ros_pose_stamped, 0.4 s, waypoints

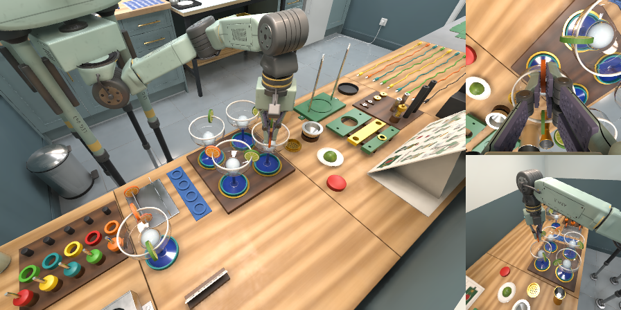R 776 142 212, 0 0 -100, -87 -50 0, 6. Base. Camera 986 -236 605, -46 49 -74, 76 64 -5
pose: {position: {x: 0.7763, y: 0.1417, z: 0.2121}, orientation: {x: -0.865, y: 0.501, z: -0.001, w: 0.000}}
gripper: {position: 0.0057}
base: {forward: 0.0000, left: 0.0000, turn_left: 0.000}

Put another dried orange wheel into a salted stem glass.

pose: {position: {x: 0.7761, y: 0.1416, z: 0.2021}, orientation: {x: -0.865, y: 0.501, z: -0.001, w: 0.000}}
gripper: {position: 0.0070}
